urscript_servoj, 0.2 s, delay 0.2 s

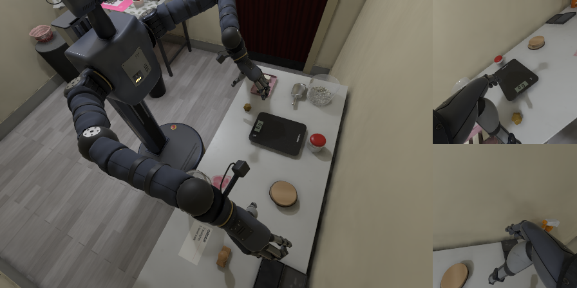R joints 108 33 -111 34 109 -46 37, 810 -377 252, 32 39 -86, 86 -50 9, 96, tips 15 -12 123, 21 105 124, 4 106 126, -13 107 122, -27 101 104. L joints 107 43 -103 107 72 -59 65, 575 116 138, -2 -15 -99, -99 15 0, 96, tips 14 27 114, 21 -122 114, 4 -121 115, -12 -122 112, -28 -117 92. Torso joints 641. Camera 767 -479 800, -28 41 -87, 90 42 -9
servoj([1.8811, 0.5753, -1.9300, 0.5855, 1.9103, -0.8035, 0.6460]) # right
rq_move(0) # right
set_thumb([0.015, -0.012, 0.123]) # right
set_index([0.021, 0.105, 0.124]) # right
set_middle([0.004, 0.106, 0.126]) # right
set_ring([-0.013, 0.107, 0.122]) # right
set_little([-0.027, 0.101, 0.104]) # right
servoj([1.8672, 0.7576, -1.8028, 1.8690, 1.2614, -1.0217, 1.1423]) # left
rq_move(0) # left
set_thumb([0.014, 0.027, 0.114]) # left
set_index([0.021, -0.122, 0.114]) # left
set_middle([0.004, -0.121, 0.115]) # left
set_ring([-0.012, -0.122, 0.112]) # left
set_little([-0.028, -0.117, 0.092]) # left
set_torso([0.641])

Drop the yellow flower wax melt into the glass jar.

servoj([1.8839, 0.5754, -1.9313, 0.5874, 1.9088, -0.8049, 0.6492]) # right
set_thumb([0.015, -0.012, 0.124]) # right
set_index([0.021, 0.105, 0.125]) # right
set_ring([-0.013, 0.106, 0.122]) # right
set_little([-0.028, 0.103, 0.103]) # right
servoj([1.8426, 0.7212, -1.8875, 1.8874, 1.1247, -1.0548, 1.1809]) # left
rq_move(1) # left
set_thumb([0.015, 0.028, 0.114]) # left
set_middle([0.004, -0.121, 0.116]) # left
set_little([-0.028, -0.119, 0.091]) # left
set_torso([0.640])
